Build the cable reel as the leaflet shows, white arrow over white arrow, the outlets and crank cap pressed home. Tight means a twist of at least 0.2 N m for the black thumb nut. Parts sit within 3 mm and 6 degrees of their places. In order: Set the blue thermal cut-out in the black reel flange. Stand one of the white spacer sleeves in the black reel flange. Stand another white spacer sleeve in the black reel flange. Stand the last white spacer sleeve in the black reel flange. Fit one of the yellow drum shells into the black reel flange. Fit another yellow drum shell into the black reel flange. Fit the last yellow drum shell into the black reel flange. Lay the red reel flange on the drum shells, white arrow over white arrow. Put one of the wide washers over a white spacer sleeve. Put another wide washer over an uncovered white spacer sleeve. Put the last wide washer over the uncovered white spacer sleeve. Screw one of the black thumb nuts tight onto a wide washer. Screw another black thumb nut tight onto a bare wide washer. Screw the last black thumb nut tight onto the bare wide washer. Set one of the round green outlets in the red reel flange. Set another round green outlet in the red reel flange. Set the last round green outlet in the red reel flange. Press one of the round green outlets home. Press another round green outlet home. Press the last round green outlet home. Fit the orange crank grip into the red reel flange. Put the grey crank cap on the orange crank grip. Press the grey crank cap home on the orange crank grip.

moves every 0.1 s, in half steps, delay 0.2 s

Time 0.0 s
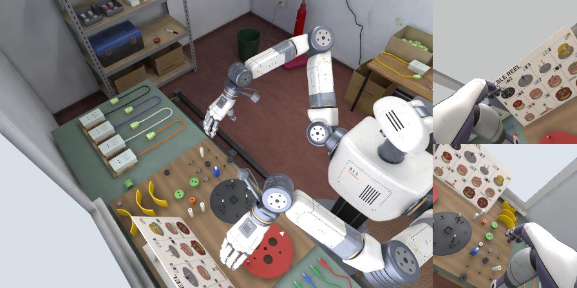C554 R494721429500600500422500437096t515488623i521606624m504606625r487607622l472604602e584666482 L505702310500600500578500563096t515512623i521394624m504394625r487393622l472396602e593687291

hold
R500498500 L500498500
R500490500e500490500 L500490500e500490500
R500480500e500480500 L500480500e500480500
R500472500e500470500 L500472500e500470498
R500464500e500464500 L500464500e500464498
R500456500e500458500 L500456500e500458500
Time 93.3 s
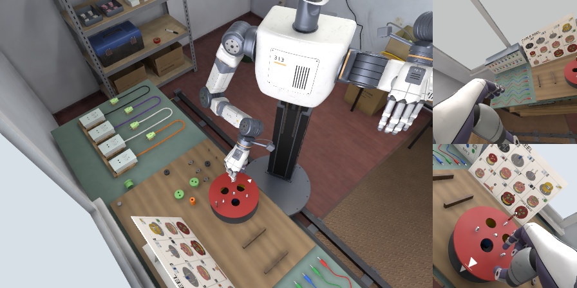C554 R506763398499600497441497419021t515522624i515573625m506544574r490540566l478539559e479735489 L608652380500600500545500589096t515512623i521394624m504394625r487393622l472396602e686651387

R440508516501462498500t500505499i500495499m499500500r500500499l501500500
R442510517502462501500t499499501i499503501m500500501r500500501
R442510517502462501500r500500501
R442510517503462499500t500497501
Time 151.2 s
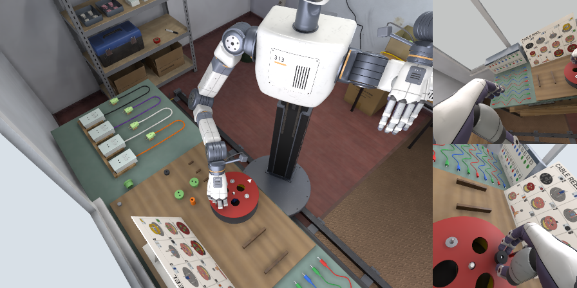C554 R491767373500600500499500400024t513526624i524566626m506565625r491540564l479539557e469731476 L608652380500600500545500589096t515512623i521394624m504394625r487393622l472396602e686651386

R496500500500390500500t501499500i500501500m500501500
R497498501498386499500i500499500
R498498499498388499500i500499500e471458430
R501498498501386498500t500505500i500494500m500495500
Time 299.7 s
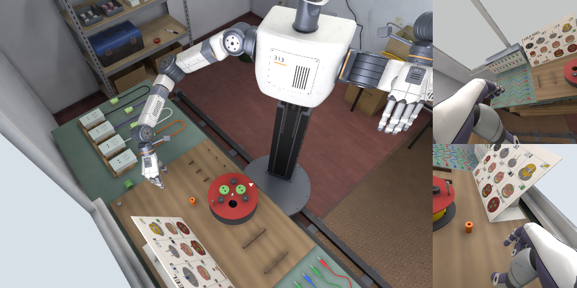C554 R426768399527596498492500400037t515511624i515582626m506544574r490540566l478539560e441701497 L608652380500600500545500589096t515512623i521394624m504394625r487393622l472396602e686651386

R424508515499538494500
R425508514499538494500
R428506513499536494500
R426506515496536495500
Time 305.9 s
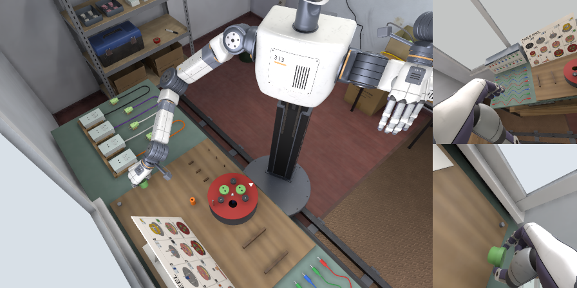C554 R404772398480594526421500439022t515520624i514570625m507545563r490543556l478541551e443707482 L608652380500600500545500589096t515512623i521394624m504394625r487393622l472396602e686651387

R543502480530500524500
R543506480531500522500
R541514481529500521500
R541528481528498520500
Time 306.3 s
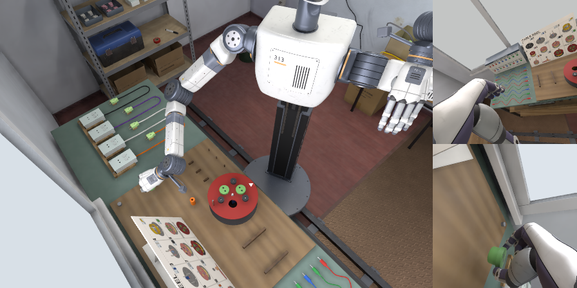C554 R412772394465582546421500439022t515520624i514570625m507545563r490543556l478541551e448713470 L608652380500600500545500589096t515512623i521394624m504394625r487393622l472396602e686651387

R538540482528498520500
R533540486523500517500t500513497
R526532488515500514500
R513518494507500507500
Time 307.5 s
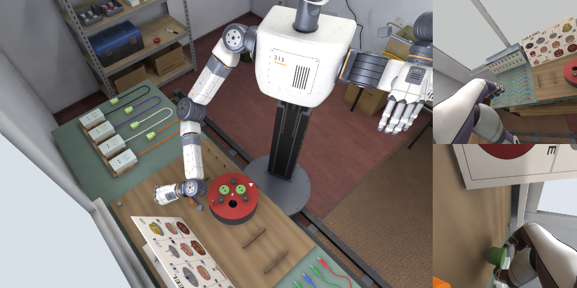C554 R423781390452560564421501439022t515520624i514570625m507545563r490543556l478541551e461719451 L608652380500600500545500589096t515512623i521394624m504394625r487393622l472396602e686651387

R500508500
R500508500
R500508500
R500508500
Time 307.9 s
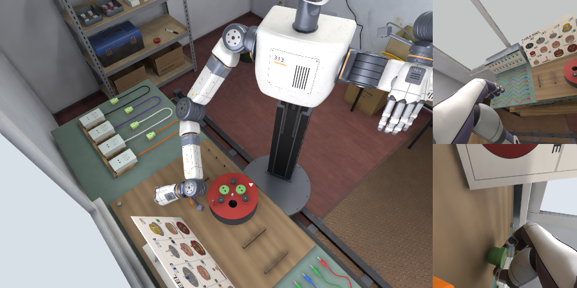C554 R423783390453561563421502439022t515520624i514570625m507545563r490543556l478541551e461719451 L608652380500600500545500589096t515512623i521394624m504394625r487393622l472396602e686651387

R500508500
R500506500
R500500500
hold
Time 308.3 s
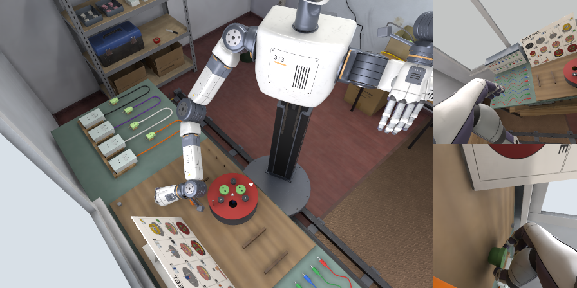C554 R423784390453561563421502439022t514520624i514570625m507545563r490543556l478541551e461719450 L608652380500600500545500589096t515512623i521394624m504394625r487393622l472396602e686651386

hold
hold
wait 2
R500500500t501510498i502491498
R500498500t500503500i500497500
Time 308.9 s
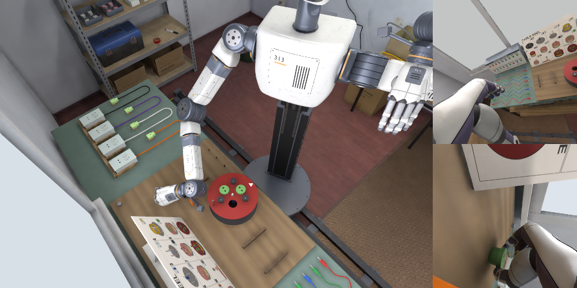C554 R423784390453561563421502439022t514520624i514570625m507545563r490543556l478541551e461719450 L608652380500600500545500589096t515512623i521394624m504394625r487393622l472396602e686651387

Rt500499500i500501500
Rt500496500i500503500
Rt500495500i500506500m500500501
Rt500492500i500510500m500499505r500499502l500499501
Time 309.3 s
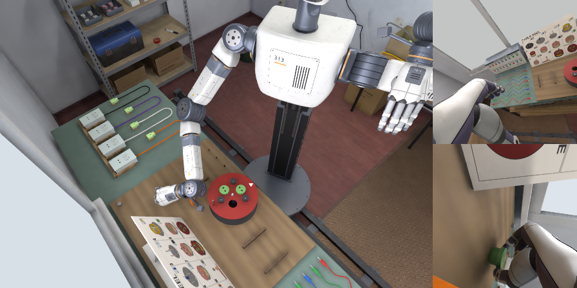C554 R423784390453561563421502439025t514519624i514572626m507545563r490543556l478541551e461719451 L608652380500600500545500589096t515512623i521394624m504394625r487393622l472396602e686651386

Rt501496500i500507500m500498507r500498506l501498505
R500498500498500499500m500499507r500498504
R500492500492496495500m500500506r500498506
R501488503486492489500i501500500r500499505l500500502
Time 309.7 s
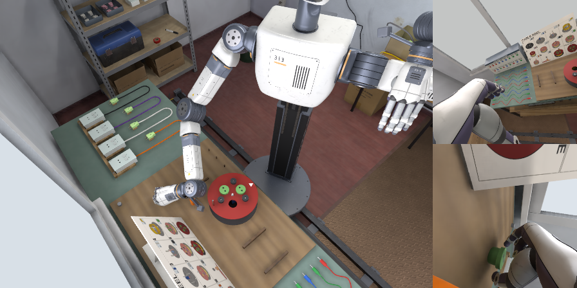C554 R423784390453561563421502439035t514512624i514581625m507543569r490542560l478540554e461719451 L608652380500600500545500589096t515512623i521394624m504394625r487393622l472396602e686651386

R498484506480490483500m500500503
R498482506477488480500r500500502l500500502
R498486506475486479500
R498490506476486478500r500500501l500500502
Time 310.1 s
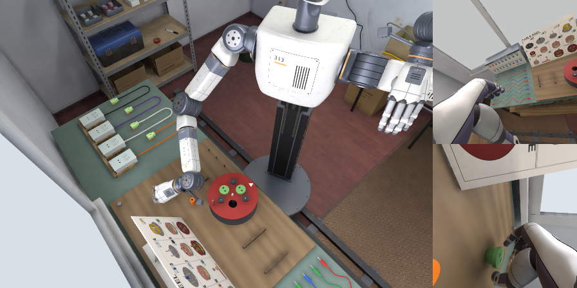C554 R423781390456572553425502434035t515512624i515581625m507543574r490540565l478539557e457718458 L608652380500600500545500589096t515512623i521394624m504394625r487393622l472396602e686651387

R497492505477486476500
R497492505477486476500l501500501
R497494505477486476500
R497494505477486476500
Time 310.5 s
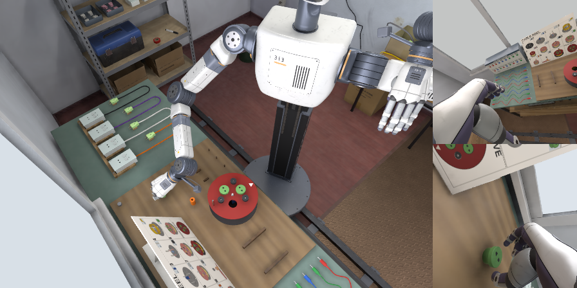C554 R423780390464586535432502426035t515512624i515581625m507543574r490540566l478539559e450715471 L608652380500600500545500589096t515512623i521394624m504394625r487393622l472396602e686651387

R497494505478486474500
R497494505480486473500
R495494504480486473500e476466542
R496494502481486474500
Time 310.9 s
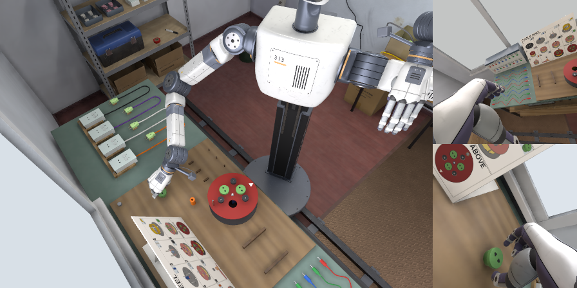C554 R423779391478596517441501420035t515512624i515581625m507543574r490540566l479539559e446711482 L608652380500600500545500589096t515512623i521394624m504394625r487393622l472396602e686651387

R496496502485488476500
R497498505487490480500
R498498503491492487500
R497498501495496492500
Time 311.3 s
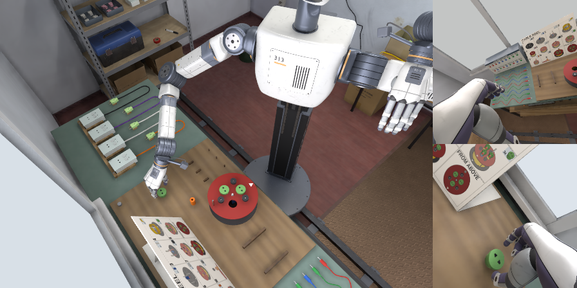C554 R423778391495600504449500414035t515512624i515581625m507543574r490540566l479539559e441704489 L608652380500600500545500589096t515512623i521394624m504394625r487393622l472396602e686651386

hold
R500500500498500499500
hold
hold
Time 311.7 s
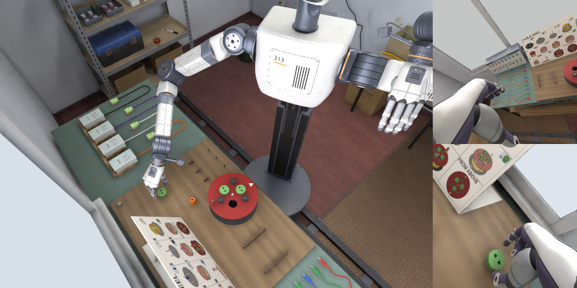C554 R422777391500600500451500413035t515512624i515581625m507543574r490540566l479539559e440702491 L608652380500600500545500589096t515512623i521394624m504394625r487393622l472396602e686651386

R500510500
R500522500t501505500i500495500
R500528500
R500524500t500505500i500495500
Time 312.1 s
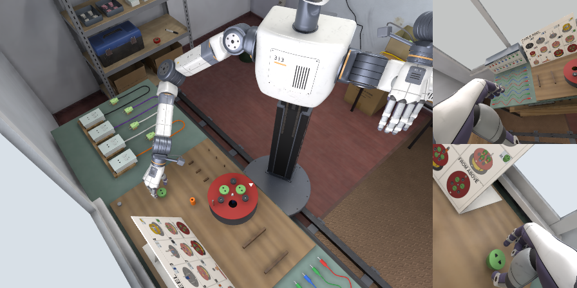C554 R423779391500600500451500413034t515513624i515581625m507543574r490540566l479539559e440703491 L608652380500600500545500589096t515512623i521394624m504394625r487393622l472396602e686651386

R499514502t500504500i500495500
R500506500i500495500
R500502500t500503500i500495500
Rt500503500i500499500
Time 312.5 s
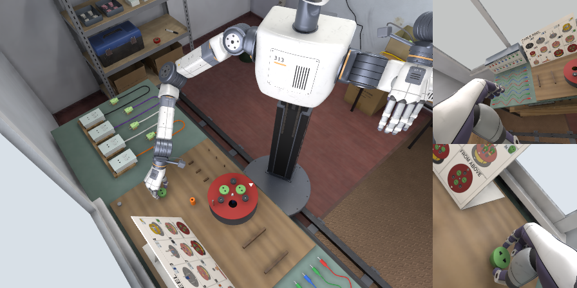C554 R422783391500600500451500413025t515519624i515574626m507543574r490540566l479539559e442705490 L608652380500600500545500589096t515512623i521394624m504394625r487393622l472396602e686651386

Ri500496499
Rt501509499i501489498m500500498r500500498l500500499
Rt501515497i502483496m500500497r500500497l500500497
R500496500t501516497i502483496m500500497r500500497
R503468499t501518496i502483496m500500497r500500497l501500498
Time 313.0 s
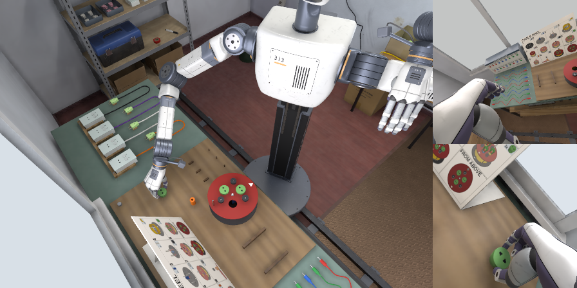C554 R422783391500600500451500413022t515520624i515571625m507543574r490540566l479539559e442705490 L608652380500600500545500589096t515512623i521394624m504394625r487393622l472396602e686651386

R508436498m500500497r500500497l501501498
R529418492m500500497r500500497l501501498
R555416485m500500497r500500497l500500498
R581432478m500500497r500500497l500500498
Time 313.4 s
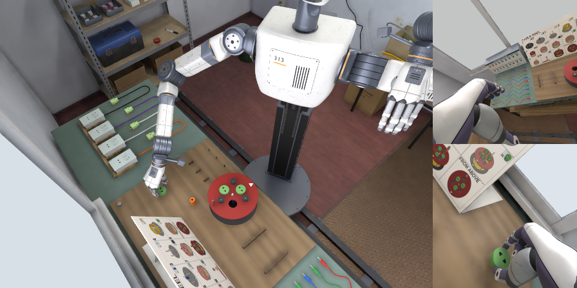C554 R423776391500600500451500413021t515521624i515570625m507543570r490540562l479540555e440702491 L608652380500600500545500589096t515512623i521394624m504394625r487393622l472396602e686651386

R597454472e505514477
R605468470m500500497r500501498l500501498
R605472470
R608472469501502498500
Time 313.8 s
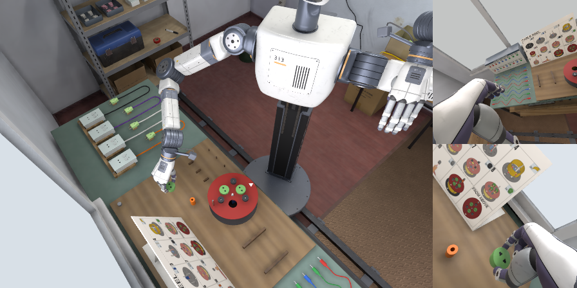C554 R439762387500600499451499413021t515521624i515570625m507543566r490540558l479540553e440702490 L608652380500600500545500589096t515512623i521394624m504394625r487393622l472396602e686651386

R609472470m500501499r499501499l500501499
R608472472
R607472471e535536434
R605472470m500501499r500502499e539534428
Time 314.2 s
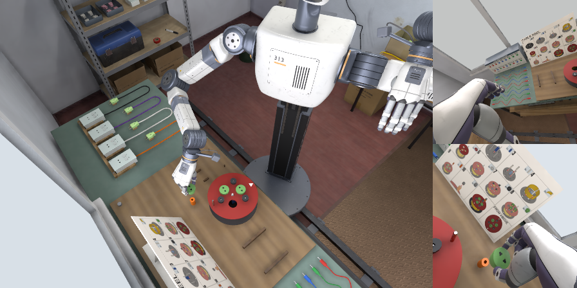C554 R461756380500600500450500413021t515521624i515570625m507544564r490541557l478541551e445710481 L608652380500600500545500589096t515512623i521394624m504394625r487393622l472396602e686651386

R607474471e549534424
R605486472500502500500e555534429
R598504473e557530437
R575532479
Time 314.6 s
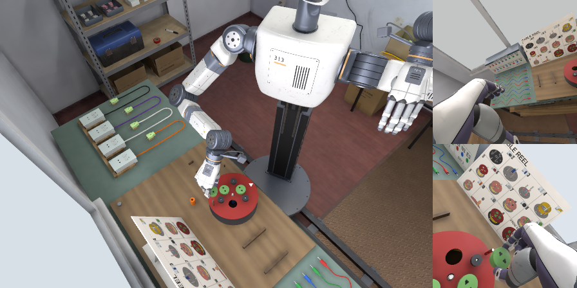C554 R484750374500600500450500413022t515521624i515571625m507545562r490543556l478542551e454718466 L608652380500600500545500589096t515512623i521394624m504394625r487393622l472396602e686651386

R544552488
R519562496
R506556499
R500534500
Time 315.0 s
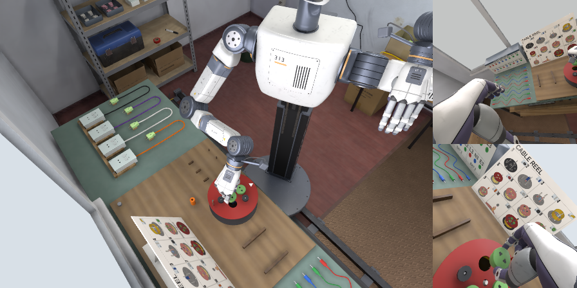C554 R500755370500600500449500414022t515521624i515570625m507545562r490543556l478542551e464724457 L608652380500600500545500589096t515512623i521394624m504394625r487393622l472396602e686651387

hold
hold
R500500500
hold
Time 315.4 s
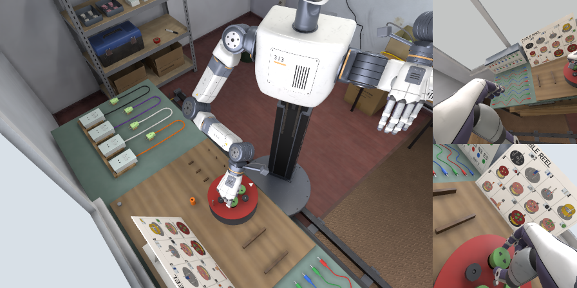C554 R501763370500600500449500414022t515521624i515570625m507545562r490543556l478542551e466726459 L608652380500600500545500589096t515512623i521394624m504394625r487393622l472396602e686651387

hold
R499502502
R499506502
R500508500
R500510500
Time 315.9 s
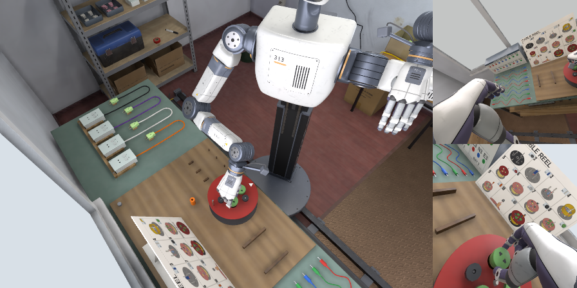C554 R501763370500600500449500414022t515521624i515570625m507545562r490543556l478542551e466726459 L608652380500600500545500589096t515512623i521394624m504394625r487393622l472396602e686651387

R500510500
R500510500
R500510500
R500510500
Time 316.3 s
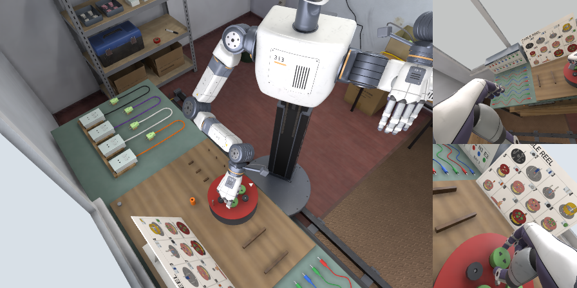C554 R501765370500600500449500414022t515521624i515570625m507545562r490543556l478542551e466726460 L608652380500600500545500589096t515512623i521394624m504394625r487393622l472396602e686651387

R500510500
R500510500
R500508500
R500506500
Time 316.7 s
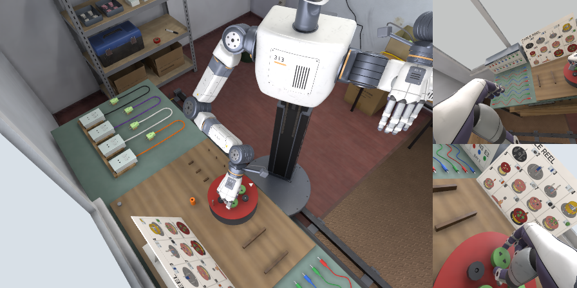C554 R501768370500600500449500414022t515521624i515570625m507545562r490543556l478542551e466726461 L608652380500600500545500589096t515512623i521394624m504394625r487393622l472396602e686651387

hold
hold
hold
Rt501509498i501491498
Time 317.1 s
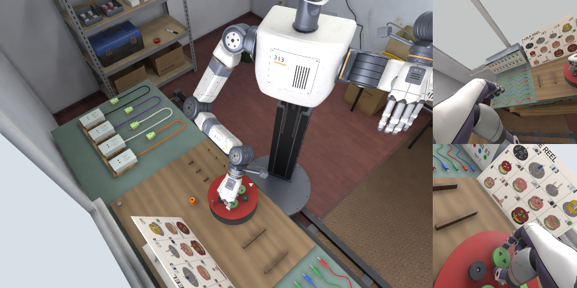C554 R501769370500600500449500414023t515520624i515571625m507545562r490543556l478542551e467727461 L608652380500600500545500589096t515512623i521394624m504394625r487393622l472396602e686651387

Rt500501500i500499500
Rt500498500i500502500
R500496500t500496500i500504500
R500472500t500494500i500507500m500499503r500499502l500499501e491492492
R500448500t500496500m500499506r500497503l501497503e485488486
R500440500t500499500i500503500r500499505l500499504
R500446500m500500506r500499503l500499503
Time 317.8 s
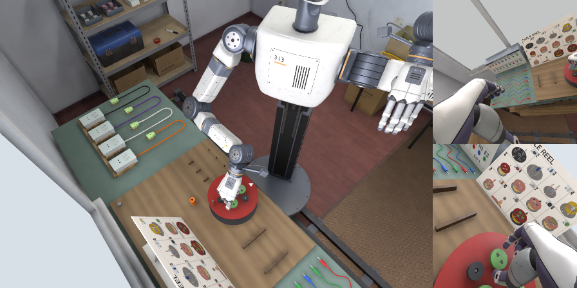C554 R501765370500600500449500414030t515515624i515577626m507544564r490542557l478541551e466726460 L608652380500600500545500589096t515512623i521394624m504394625r487393622l472396602e686651387

R500468500m499500506r500500502l500501504
R500488500r500500502l501499504
Rm500500503r500500502l501499504
Rr500500502
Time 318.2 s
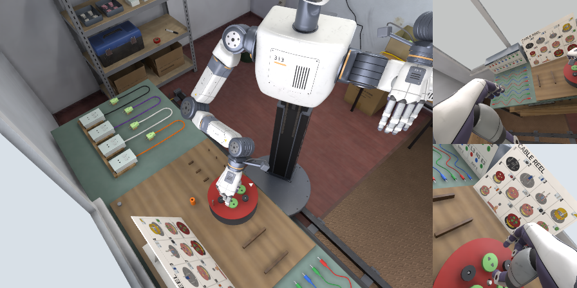C554 R501756370500600500449500414031t515515624i515579626m506544572r490541561l478540556e464724458 L608652380500600500545500589096t515512623i521394624m504394625r487393622l472396602e686651386

Rt501500500r500500502l500500501
Rt516508501i500510500m500500505r500500502
Rt541527494i503531495m498510532r500498517l500499504
Rt551549478i506550482m497553550r496523549l497507529
Rt535563461i508546477m498597527r493576548l487543544
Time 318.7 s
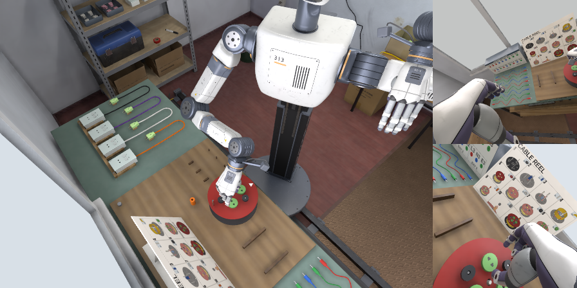C554 R501756370500600500449500414031t519517625i515581626m506544576r490541564l478539559e464724457 L608652380500600500545500589096t515512623i521394624m504394625r487393622l472396602e686651386

Rt496564455i509531479m500595491r493597516l477575524
Rt484541471r496577481l485572494
Rt491516487m501511492r500526486l496535486
Rt499501500i497491509m500493506r500505496l501512491
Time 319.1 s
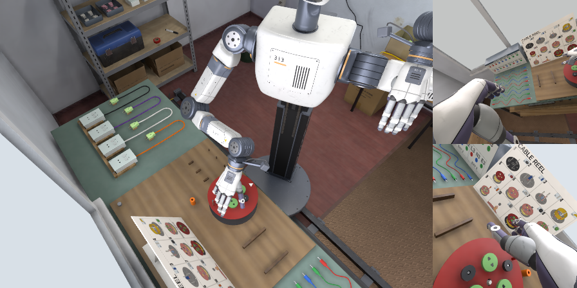C554 R501756370500600500449500414036t570585588i524637603m504635617r483610619l463581606e464724457 L608652380500600500545500589096t515512623i521394624m504394625r487393622l472396602e686651386

Rt499485510i491462525m499453521r501480513l501496503
Rt489472513i491430527m500411501r504430511l506464514
Rt477460507i496422513m502413467r507407476l514428498
Rt469459495i499449501m503448453r506432450l516433467
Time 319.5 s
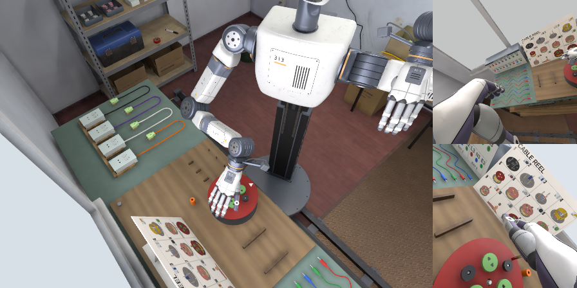C554 R501756370500600500449500414017t558598581i522628612m504633618r483633608l460618591e464724457 L608652380500600500545500589096t515512623i521394624m504394625r487393622l472396602e686651386

Rr503475456l505462460
Rt487484495l505492476
Ri500497499m500499494r500500494l503500494
R500502500i500497499l501501495
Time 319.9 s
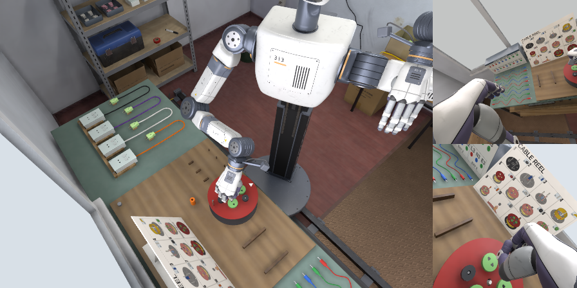C554 R501756370500600500449500414000t528550584i516554626m506544581r490540572l475539570e464724457 L608652380500600500545500589096t515512623i521394624m504394625r487393622l472396602e686651386

R499518502t498498498i501496499m500500497
R498536506t498499499
R497544508
R497544508
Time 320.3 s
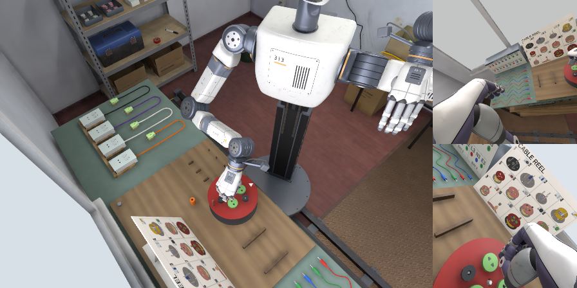C554 R501757370500600500449500414000t522545581i517550625m506543575r490540566l477539560e464725458 L608652380500600500545500589096t515512623i521394624m504394625r487393622l472396602e686651386

R498536503
R499528502
R500522500
R501524503
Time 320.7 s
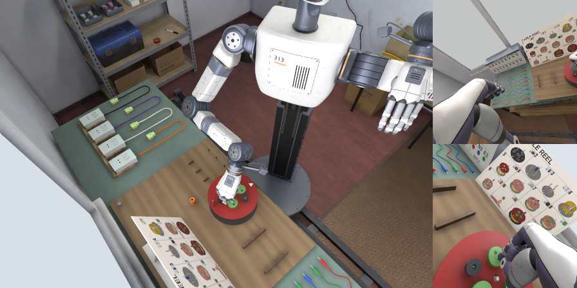C554 R500766371500600500449500414000t521544580i518548625m506543575r490540566l477539559e465726462 L608652380500600500545500589096t515512623i521394624m504394625r487393622l472396602e686651386

R502532504503500499500i499502501e501500503
R502538504i499504501
Ri499504501
R503536507i499504501
